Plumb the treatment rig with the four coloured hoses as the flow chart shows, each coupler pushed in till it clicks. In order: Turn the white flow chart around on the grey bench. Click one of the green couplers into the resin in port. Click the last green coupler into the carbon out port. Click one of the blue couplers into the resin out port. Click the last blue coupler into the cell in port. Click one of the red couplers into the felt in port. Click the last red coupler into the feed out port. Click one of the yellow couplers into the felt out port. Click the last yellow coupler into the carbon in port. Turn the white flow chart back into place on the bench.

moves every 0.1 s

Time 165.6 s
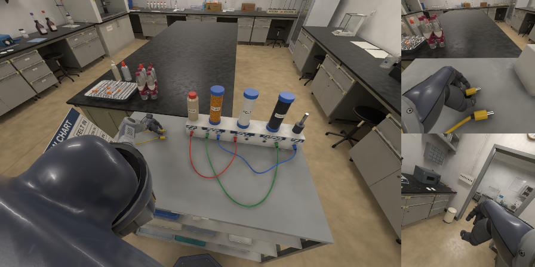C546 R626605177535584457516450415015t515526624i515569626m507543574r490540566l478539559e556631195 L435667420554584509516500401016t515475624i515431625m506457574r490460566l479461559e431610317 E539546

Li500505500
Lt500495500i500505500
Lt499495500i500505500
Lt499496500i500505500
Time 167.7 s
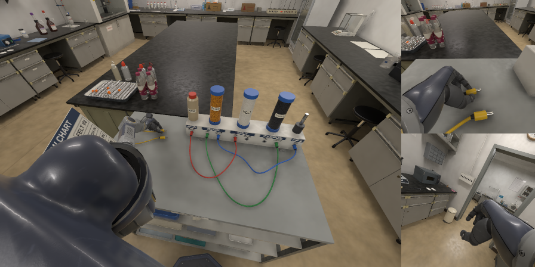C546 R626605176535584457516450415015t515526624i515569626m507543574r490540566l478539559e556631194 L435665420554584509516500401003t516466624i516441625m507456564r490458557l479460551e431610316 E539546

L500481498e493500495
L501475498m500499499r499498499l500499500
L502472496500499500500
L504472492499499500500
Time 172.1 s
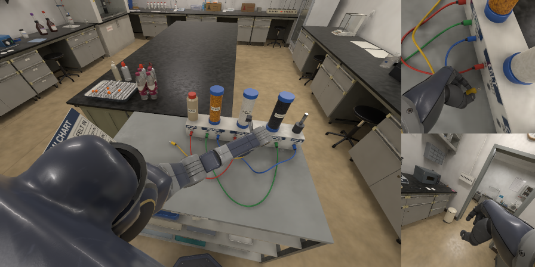C546 R626605176534584458516450415015t515526624i515569626m507543574r490540566l478539559e555631195 L557659381553571545582444491003t518465624i516441625m507455563r490456556l478458550e486613317 E539546

L498500500
Lt500489497l501500501
hold
hold
L500499501
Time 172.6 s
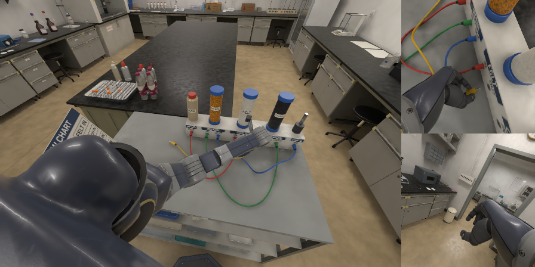C546 R626605176535584458516450415015t515526624i515569626m507543574r490540566l478539559e555631195 L557659381553571545582444491003t517466624i516441625m507455563r490456556l478458551e486613317 E539546

L500499504500501500500
L501499506
L501500507501501500500
L501500506
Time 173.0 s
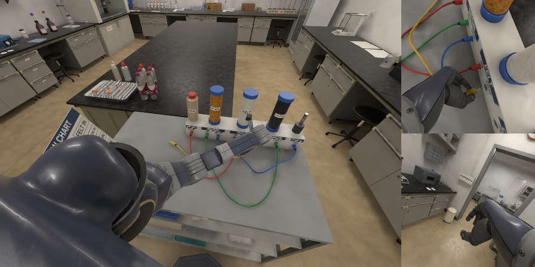C546 R626605176535584458516450415015t515526624i515569626m507543574r490540566l478539559e555631195 L558659384554571545582444489003t517466624i516441625m507455563r490456556l478458551e487611318 E539546

L500499505501501500500
hold
hold
hold
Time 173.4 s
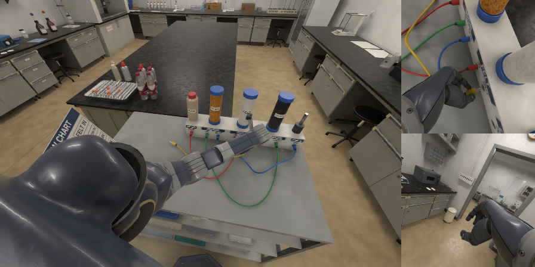C546 R626605176535584458516450415015t515526624i515569626m507543574r490540566l478539559e555631195 L558659385554571545582445488003t517466624i516441625m507455563r490456556l478458551e488611319 E539546

L498500500500501499500
L498500502
L498499503500501500500
L499499503501502500500
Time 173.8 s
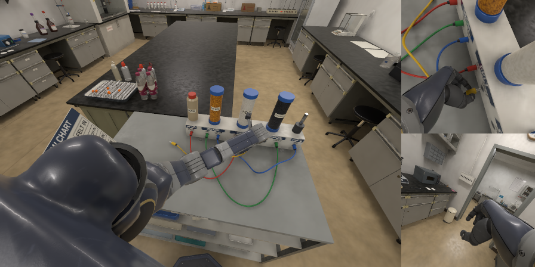C546 R626605176535584458516450415015t515526624i515569626m507543574r490540566l478539559e555631195 L558659386555570544582444486003t517466624i516441625m507455563r490456556l478458551e487611319 E539546

L499500503
L499500503500501500500t500488496i502512496
L499499503
L499499502
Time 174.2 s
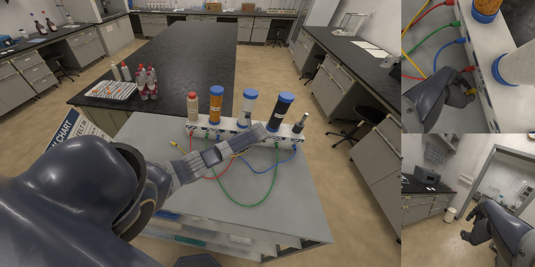C546 R626605176535584458516450415015t515526624i515569626m507543574r490540566l478539559e555631195 L558659388556570544582444485003t516466624i516441625m507455563r490456556l478458551e487610319 E539546

L499499502
hold
hold
L500499503t502487495i503514495
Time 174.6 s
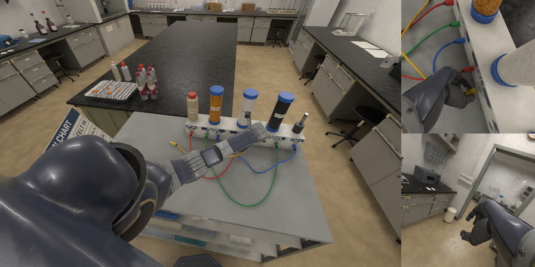C546 R626605176535584458516450415015t515526624i515569626m507543574r490540566l478539559e555631195 L558659389556570544582444485003t515466624i516441625m507455563r490456556l478458551e487610320 E539546

L501499505t502486495i503515495
L501499505t503482494i503518493
L502498506t503479492i503522491
L502498506t504476491i504525489
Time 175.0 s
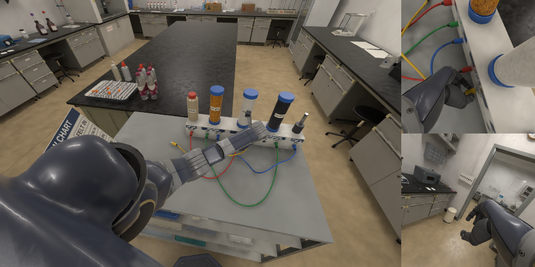C546 R626605177535584458516450415015t515526624i515569626m507543574r490540566l478539559e555631195 L559659390556571544582444486002t515465624i516441625m507455563r490456556l478458551e489609321 E539546

L501498504t504473489i505528487
L501498504t505470486i506531484
Lt506469485i507532483
hold
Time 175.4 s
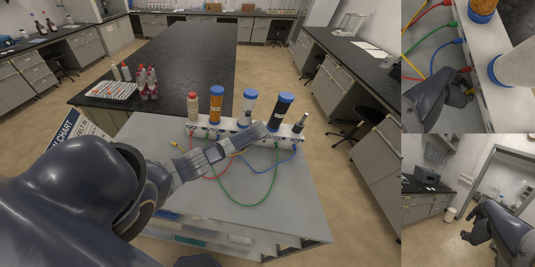C545 R626605177535584458516450415015t515526624i515569626m507543574r490540566l478539559e555631195 L559659391556571543582444486001t515464624i516441625m507455563r490456556l478458551e490608321 E539546

Lt506470486
hold
L502498505
L503497506
L504496507
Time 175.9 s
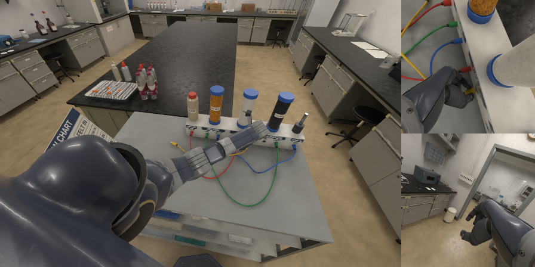C545 R626605177535584458516450415015t515526624i515569626m507543574r490540566l478539559e556631195 L559659391555571543582445486001t515464624i516440625m507455563r490456556l478458551e490607322 E539546

L505496509
L506496509
L507496510t505470485
L507495509
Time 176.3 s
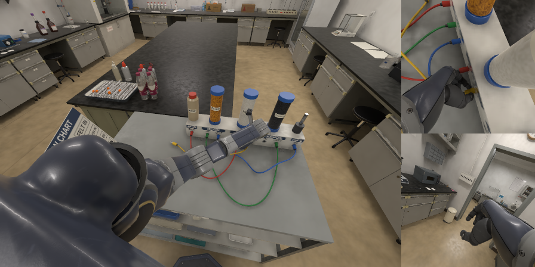C545 R626605177535584458516450415015t515526624i515569626m507543574r490540566l478539559e556631195 L560659393555572543582445487001t514463623i515439625m507455563r490456556l478458551e492606323 E539546

L508495509
hold
L507496507
hold
hold
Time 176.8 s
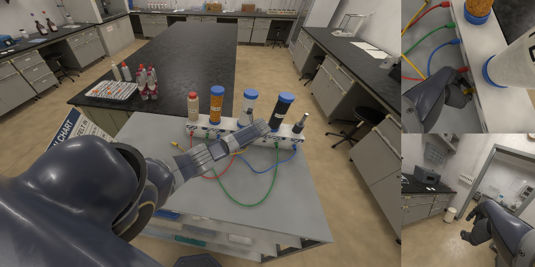C545 R627605177535584458516450415015t515526624i515569626m507543574r490540566l478539559e556631196 L560658394555572543583445487000t512461622i515438626m507455563r490456556l478458551e494605323 E539546

L505496506t503486495i503519494
L504497504t501500500i500501500
L502498502t500502500i500499500
L500498499t501504500i500499499
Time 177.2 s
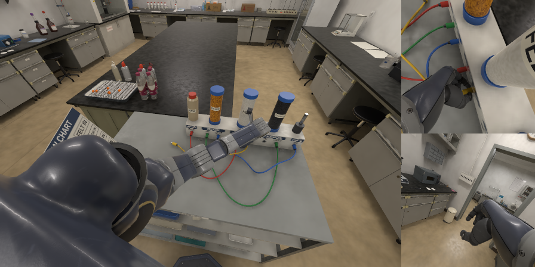C546 R626605177535584457516450415015t515526624i515569626m507543574r490540566l478539559e556631195 L560658393555571544582445486002t512461622i515434627m507455563r490456556l478458551e492605322 E539546

L498498496t500505500i500499499
L496496495t501509501i500496499m500500502r500501502l500501501
L494490495t502509501m500503504r500502505l501503503
L494484495t502508502m500502507r500501503l501502505e492501504
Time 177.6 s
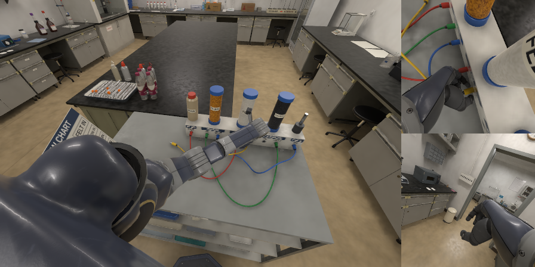C546 R626605176534584457516450415015t515526624i515569626m507543574r490540566l478539559e555631195 L559656392556570544582444485012t512470623i515430625m507456564r490458558l478460552e489607321 E539546

L493480496t502505501i500501500m500502508r500502506l500501503e492500505
L493477497m500500506r500500504l500500502
L494481497m500499504l500500502
L495486497m500499502r500500502
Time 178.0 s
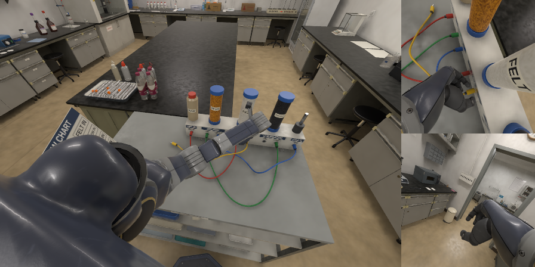C546 R626605176535584458516450415015t515526624i515569626m507543574r490540566l478539559e555631195 L557647390556570544582444485015t514474624i515431625m507457572r490459563l478461556e486608323 E539546

Li500501500l501500502
Lm499500501
L499499500r500501501l501500502
hold
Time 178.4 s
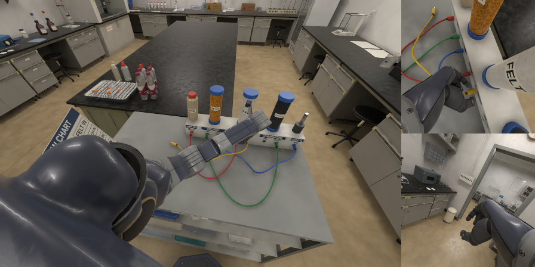C546 R626605176535584458516450415015t515526624i515569626m507543574r490540566l478539559e555631195 L556645390556570544582444485015t514474624i515431625m506457574r490459565l479461558e486608323 E539546

Lr500501501
Lr500500501l500500501
B502497500
B507488500
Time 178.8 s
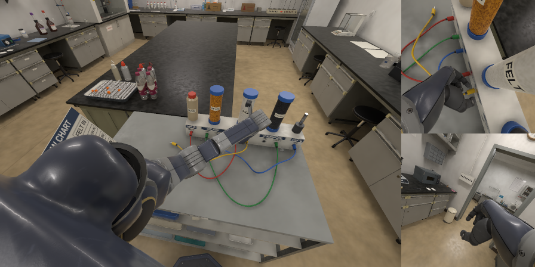C546 R626604176535584457516450415015t515526624i515569626m507543574r490540566l478539559e556631195 L556645390556570544581444485015t514474624i515431625m506457574r490460566l479461560e486608323 E539546

B513476501
B519464501
B524455501
B528450502
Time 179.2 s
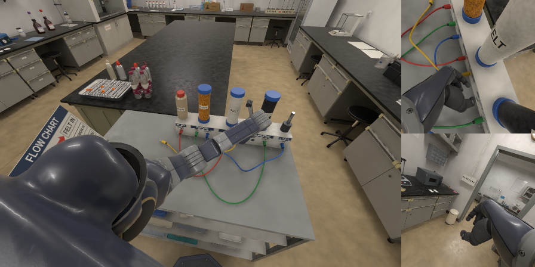C546 R627605176535584457516450415015t515526624i515569626m507543574r490540566l478539559e553631195 L557645390556570544582444485015t514474624i515431625m506457574r490460566l479461560e484607323 E539546

B528449502
B526452501
B523459501
B518468501
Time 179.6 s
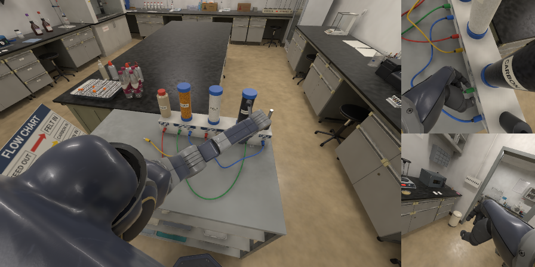C546 R625605176534584458517450415015t515526624i515569626m507543574r490540566l478539559e551631195 L555645390556570544582445485015t514474624i515431625m506457574r490460566l479461560e482608324 E539546

B512478501
B505490501
hold
hold
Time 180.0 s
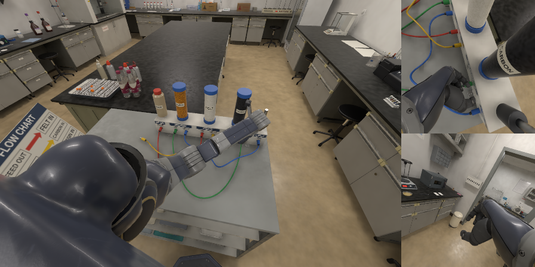C546 R625605176535584458516450415015t515526624i515569626m507543574r490540566l478539559e554631195 L555645390556570544582444485015t514474624i515431625m506457574r490460566l479461560e485608323 E539546

hold
L502500499
hold
hold
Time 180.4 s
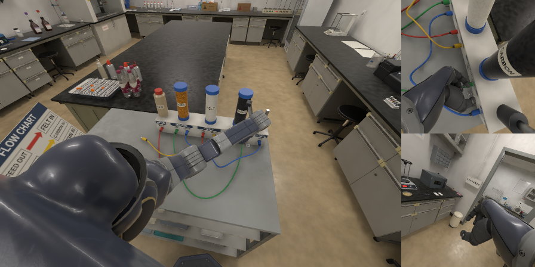C546 R626605176534584457516450415015t515526624i515569626m507543574r490540566l478539559e555631195 L556645390556570544582444485015t514474624i515431625m506457574r490460566l479461560e486607323 E539546

hold
hold
hold
L489499500500498501500
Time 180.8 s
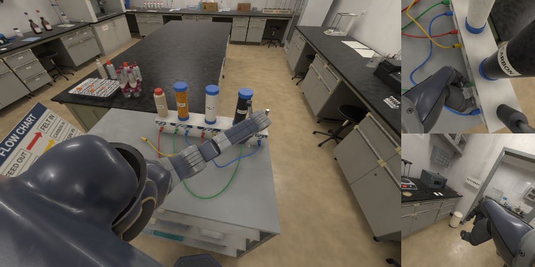C546 R626605176535584458516450415015t515526624i515569626m507543574r490540566l478539559e555631195 L556645390556570544582444485015t514474624i515431625m506457574r490460566l479461560e486608323 E539546

L479500500500496503500
L467500500501493504500
L455500500501491505500
L447499500500489506500
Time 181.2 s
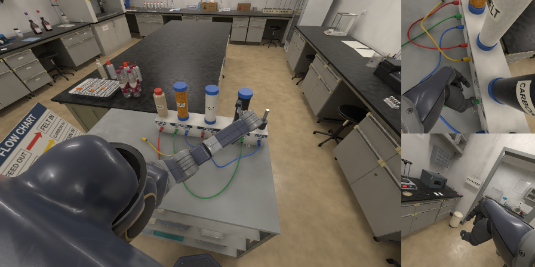C546 R626605176534584458516450415015t515526624i515569626m507543574r490540566l478539559e555631195 L539645391545574550587450495015t514474624i515431625m506457574r490460566l479461560e479612321 E539546

L444499500500488507500
L443500501500488508500e478508496
L443501501500488508500e478506497
L444500501500487508500
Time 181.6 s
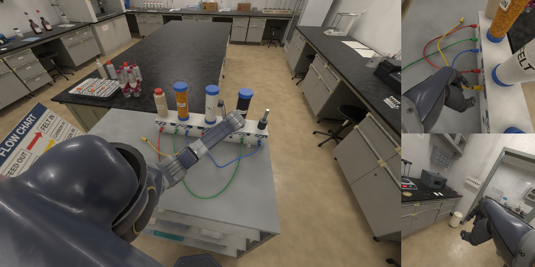C546 R626605176535584458516450415015t515526624i515569626m507543574r490540566l478539559e555631195 L513646391527578557591460511015t514474624i515431625m506457574r490460566l479461560e469616319 E539546

L444500501499487507500
L443500502499488507500
L443500502498488508500
L443500501498488508500e483501498
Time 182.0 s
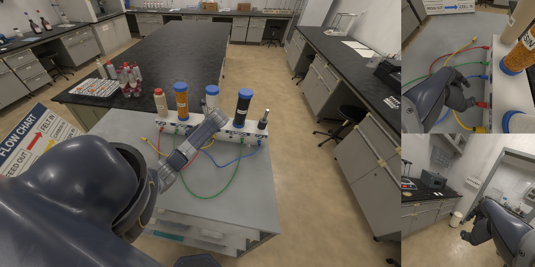C546 R626605176535584457516450415015t515526624i515569626m507543574r490540566l478539559e555631195 L487646393507581558591471529015t514474624i515431625m506457574r490460566l479461560e462619316 E539546

L444500501498488507500e482500499
L444500502498488507500e484500499
L443501502497488507500e486499500
L443500502497487507500e486497502
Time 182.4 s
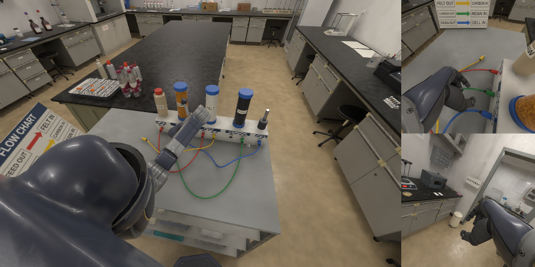C546 R626605176535584457516450415015t515526624i515569626m507543574r490540566l478539559e556631195 L461646394488583554587482547015t514474624i515431625m506457574r490460566l479461560e454619315 E539546

L444499502497488506500e486495504
L444499502496488506500
L444500502496488506500
L447502502496489506500
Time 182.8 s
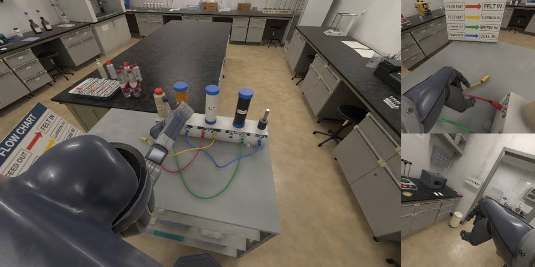C546 R626605176535584457516450415015t515526624i515569626m507543574r490540566l478539559e556631195 L436647395471584546578493563015t514474624i515431625m506457574r490460566l479461560e448616317 E539546

L451504502496490505500
L461507502498492504500
L474512503499495503500
L485516503499497502500
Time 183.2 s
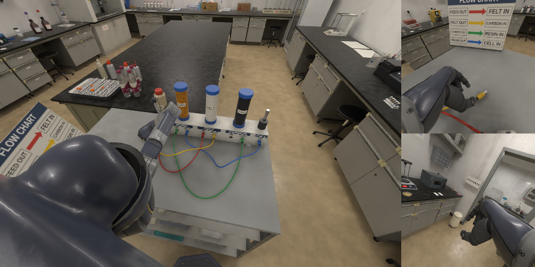C546 R626605176535584457516450415015t515526624i515569626m507543574r490540566l478539559e556631194 L420651396462584539571500571015t514474624i515431625m506457574r490460566l479461560e445613320 E539546

L492517502
L496513501
L498509500
L499504500
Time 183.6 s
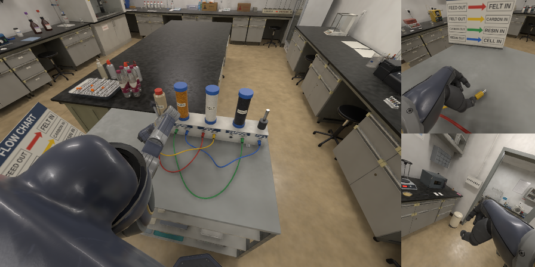C546 R626605176535584457516450415015t515526624i515569626m507543574r490540566l478539559e556631194 L418657397461584538571500571015t514474624i515431625m506457574r490460566l479461560e446613321 E539546

hold
hold
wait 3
L501499498
hold
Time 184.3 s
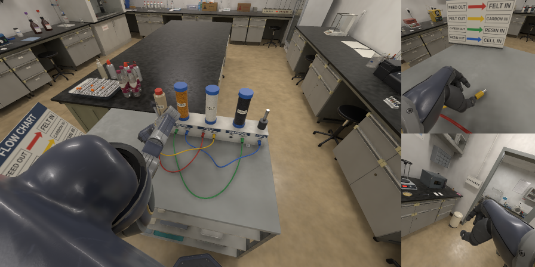C546 R626605176535584457516450415015t515526624i515569626m507543574r490540566l478539559e556631194 L419657397461584538571500571015t514474624i515431625m506457574r490460566l479461560e446613321 E539546

hold
hold
L499501500
L498503502500499500500
L496506505
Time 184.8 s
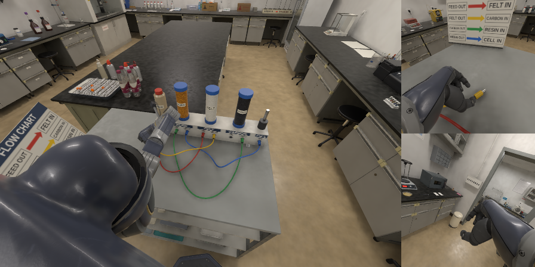C546 R626605176535584457516450415015t515526624i515569626m507543574r490540566l478539559e556631195 L418658398461584538570500571015t514474624i515431625m506457574r490460566l479461560e447612322 E539546

L495508507500499500500
L495509507
L495510506500499500500
L495509505
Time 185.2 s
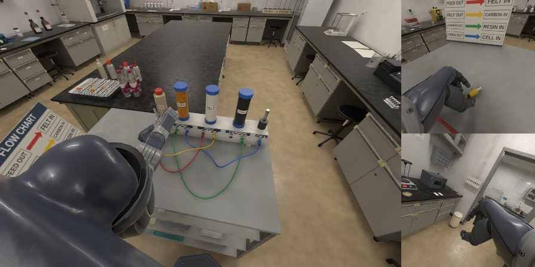C546 R626605176535584457516450415015t515526624i515569626m507543574r490540566l478539559e556631194 L416663401460584537569501572015t514474624i515431625m506457574r490460566l479461560e449608326 E539546

L496508503
L497508502
L498507501
L499504500
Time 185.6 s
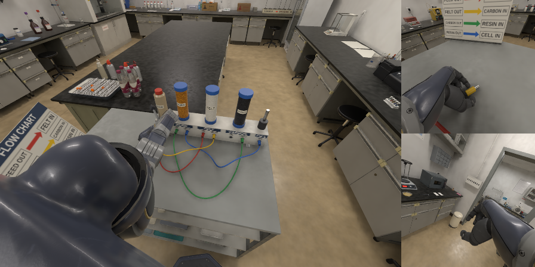C546 R626605176535584457516450415015t515526624i515569626m507543574r490540566l478539559e556631194 L415666403460584537569501572015t514474624i515431625m506457574r490460566l479461560e450605329 E539546

L499503499
hold
Lt500501501
L500501499500499499500
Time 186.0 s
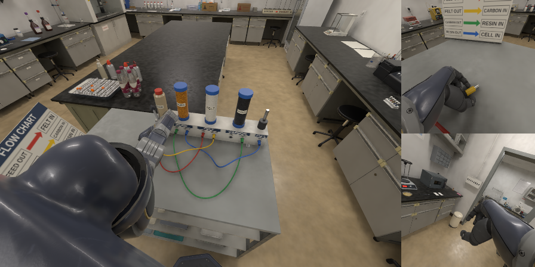C546 R626605177535584458516450415015t515526624i515569626m507543574r490540566l478539559e556631195 L414667403460584538569500572015t515474624i515431625m506457574r490460566l479461560e451605330 E539546

hold
L499501499500500500500
Lt500502501
Lt500497500i500504500
Lt499495500i500505500
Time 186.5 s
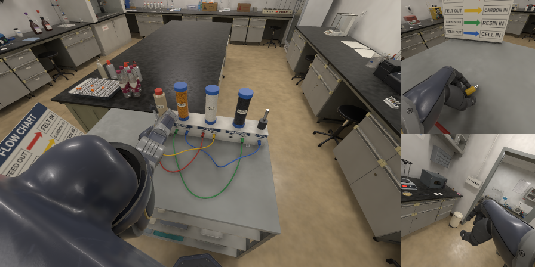C546 R626605177535584458516450415015t515526624i515569626m507543574r490540566l478539559e556631195 L414667403460584538569500573014t516473625i515432625m506457574r490460566l479461560e451605330 E539546

Lt499494500i500505500
Lt499495500i500506500
Lt499494500i500506500
Lt499494500i501506500
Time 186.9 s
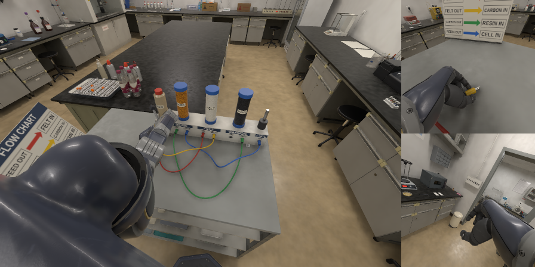C546 R626605177535584457516450415015t515526624i515569626m507543574r490540566l478539559e556631195 L414667403460584538569500573005t516468625i515438626m506457574r490460566l479461560e451605330 E539546

Lt499494500i501507500
Lt500489496i502511496m500500499r500500499l500500499
Lt501479491i504521491m500500497r500500497l501500497
Lt502471486i505528486
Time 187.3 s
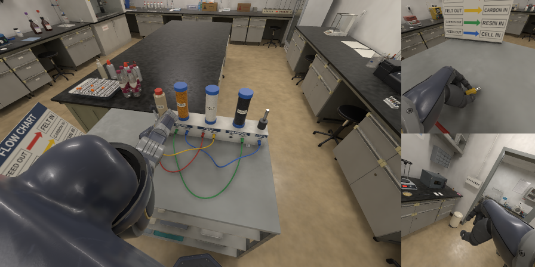C546 R626605177535584457516450415015t515526624i515569626m507543574r490540566l478539559e556631195 L414667403460584538569500573003t517466625i517441626m506457573r490460565l479461559e451605330 E539546

L500501498m500500497r500500497
Lt502471488m501500497r500500497l501500497
Lm501500497
Lt503472488m500500497r500500497
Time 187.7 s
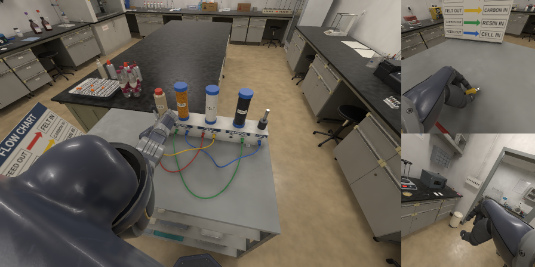C546 R626605176535584457516450415015t515526624i515569626m507543574r490540566l478539559e556631195 L414667403460584538569500573001t516465624i516441625m507457568r490460561l479461555e451605330 E539546

Lm500500497r500499497l500500498
L500500498
L500496498m500500497r500499497l500499498
L500490498
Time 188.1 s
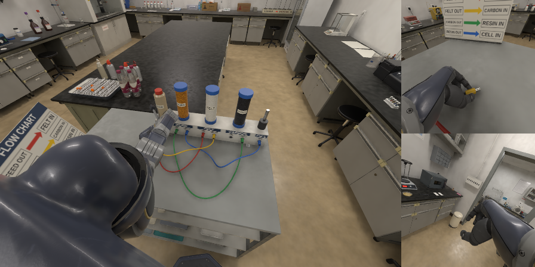C546 R626605176535584457516450415015t515526624i515569626m507543574r490540566l478539559e556631194 L415666403461584537569500573001t516465624i516441625m507456565r490459558l479460553e451605329 E539546

L499482498t503479492i503520492m500499497r500499498
L500476498t502487496i501513496l500499499e490502496
L502473498500501500500e490501496
L506473497501502500500t502485495i502515494m500499499r499499499l500499499
